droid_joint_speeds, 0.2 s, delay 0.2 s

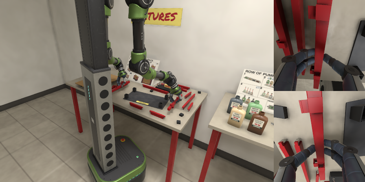R joints -7 -5 75 -44 -56 -80, 464 -230 804, 19 8 -98, -39 92 0, 14, tips 0 -15 144, 12 16 146, -12 16 146. L joints 43 -14 83 32 -96 66, 251 314 804, -18 -7 -98, 33 -94 0, 13, tips 0 15 144, 12 -16 147, -12 -16 147. Torso joints 811. Base. Camera -483 -1008 1477, 52 73 -44, 82 -57 1

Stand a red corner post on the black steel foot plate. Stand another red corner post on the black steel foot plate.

[0.25, 0.07, 0.27, 0.78, -0.60, 0.19, 1.00, 0.000, 0.000, 0.000, 0.000, 0.000, 0.000, 0.000, 0.000, 0.000, -0.29, 0.01, 0.10, 0.36, -0.26, -0.13, 1.00, 0.000, 0.000, 0.000, 0.000, 0.000, 0.000, 0.000, 0.000, 0.000, 0.000, 0.000, 0.000, 0.00]
